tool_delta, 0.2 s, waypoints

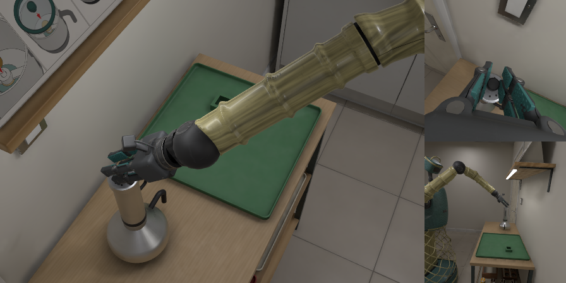R -197 884 575, -72 65 22, 29 0 96, 24. Camera 1223, -1 81 59, 100 1 0

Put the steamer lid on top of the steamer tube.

R500500500500500500520
